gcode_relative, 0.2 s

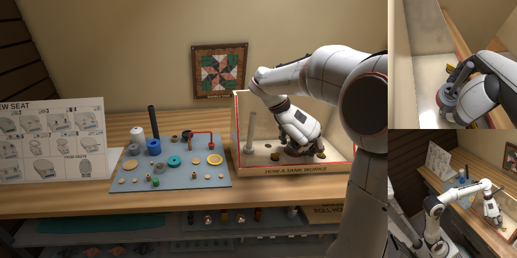R 555 -149 67, 29 -12 -95, -61 -79 -9, 56, tips 22 29 177, 34 105 179, 9 107 178, -14 57 86, -30 58 77. Base. Camera -14 215 531, 84 1 -54, -2 -100 -5

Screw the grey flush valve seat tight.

G91 G1 X-0.4 Y-1.0 Z-0.1 A0.2 B-0.2 C18.2 S60.1
M100 (thumb) 0.1 -2.3 0.0
M100 (index) 0.2 3.3 0.2
M100 (middle) 0.0 3.6 0.2
